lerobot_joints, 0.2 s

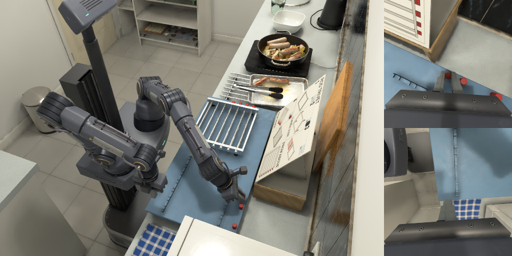R joints -13 -2 -20 117 -23 64 -87, 333 -305 148, 0 0 -100, 100 1 0, 0. L joints -46 78 -15 39 -33 63 73, 635 -159 78, 51 19 -84, 34 -94 0, 15. Torso joints 541. Base. Camera 744 -814 1164, -29 62 -73, 92 38 -5
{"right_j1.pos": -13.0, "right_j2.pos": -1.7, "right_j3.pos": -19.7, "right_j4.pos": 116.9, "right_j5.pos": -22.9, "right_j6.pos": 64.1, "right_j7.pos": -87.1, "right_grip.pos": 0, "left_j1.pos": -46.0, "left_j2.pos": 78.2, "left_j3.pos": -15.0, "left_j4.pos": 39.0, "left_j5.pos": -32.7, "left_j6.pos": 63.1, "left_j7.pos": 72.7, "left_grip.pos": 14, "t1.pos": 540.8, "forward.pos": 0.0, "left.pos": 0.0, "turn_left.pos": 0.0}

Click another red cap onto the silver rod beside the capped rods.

{"right_j1.pos": -13.0, "right_j2.pos": -1.7, "right_j3.pos": -19.7, "right_j4.pos": 116.9, "right_j5.pos": -23.0, "right_j6.pos": 64.1, "right_j7.pos": -87.0, "right_grip.pos": 0, "left_j1.pos": -46.1, "left_j2.pos": 75.7, "left_j3.pos": -14.3, "left_j4.pos": 38.1, "left_j5.pos": -32.0, "left_j6.pos": 66.1, "left_j7.pos": 70.4, "left_grip.pos": 0, "t1.pos": 540.8, "forward.pos": 0.0, "left.pos": -0.1, "turn_left.pos": 0.0}
